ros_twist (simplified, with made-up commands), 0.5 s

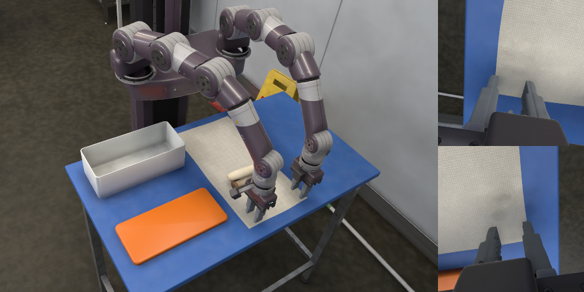R 568 -24 33, 0 -1 -100, 100 4 0, 30. L 561 165 36, -1 0 -100, -100 -4 1, 32. Base. Camera 1087 -595 1016, -58 44 -69, 52 85 11

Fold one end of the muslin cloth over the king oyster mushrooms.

right_twist: {linear: {x: 0.000, y: 0.000, z: -0.025}, angular: {x: 0.01, y: 0.02, z: -0.02}}
right_gripper: {position: 0.030}
left_twist: {linear: {x: -0.002, y: 0.002, z: -0.023}, angular: {x: 0.00, y: 0.00, z: 0.00}}
left_gripper: {position: 0.032}
cmd_vel: {linear: {x: 0.000, y: 0.000}, angular: {z: 0.000}}
